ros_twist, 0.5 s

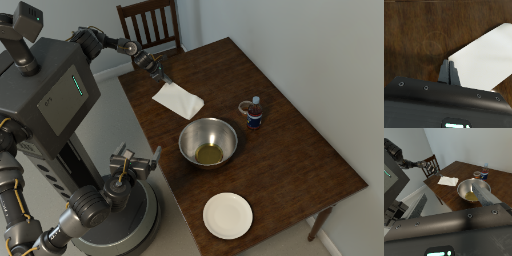R 477 -93 1185, -17 94 -30, 99 17 -2, 110. L 224 602 788, 49 24 -84, 45 -89 0, 2. Camera 908 -574 2016, -28 57 -77, 93 35 -9

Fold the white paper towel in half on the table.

right_twist: {linear: {x: 0.000, y: 0.000, z: 0.000}, angular: {x: 0.00, y: 0.00, z: 0.00}}
right_gripper: {position: 0.110}
left_twist: {linear: {x: 0.073, y: -0.008, z: 0.123}, angular: {x: -0.03, y: 0.04, z: 0.45}}
left_gripper: {position: 0.000}
